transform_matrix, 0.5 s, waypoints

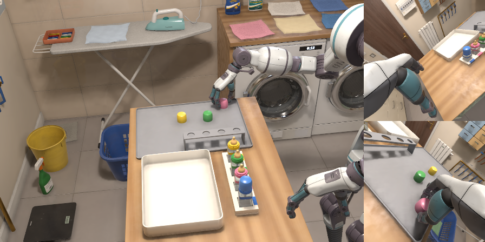R 380 -656 35, 0 0 -100, 100 2 0, 44, tips 22 26 153, 34 90 155, 9 90 155. L 599 353 352, 1 0 -100, -87 50 0, 119, tips 21 14 152, 30 -130 154, 6 -130 154. Base. Camera 1194 942 1268, -27 -75 -60, -92 38 -6
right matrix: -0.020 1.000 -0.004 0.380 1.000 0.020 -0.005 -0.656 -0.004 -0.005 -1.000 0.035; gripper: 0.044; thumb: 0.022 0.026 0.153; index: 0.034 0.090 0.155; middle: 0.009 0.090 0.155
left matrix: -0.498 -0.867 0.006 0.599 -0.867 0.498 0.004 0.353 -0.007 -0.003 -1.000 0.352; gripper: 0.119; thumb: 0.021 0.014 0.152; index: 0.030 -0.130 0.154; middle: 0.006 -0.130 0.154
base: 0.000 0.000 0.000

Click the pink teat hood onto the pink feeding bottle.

right matrix: -0.020 1.000 -0.005 0.380 1.000 0.020 -0.005 -0.656 -0.004 -0.005 -1.000 0.037; gripper: 0.025; thumb: 0.024 0.055 0.145; index: 0.032 0.075 0.152; middle: 0.009 0.075 0.150
left matrix: -0.498 -0.867 0.006 0.600 -0.867 0.498 0.004 0.353 -0.007 -0.003 -1.000 0.352
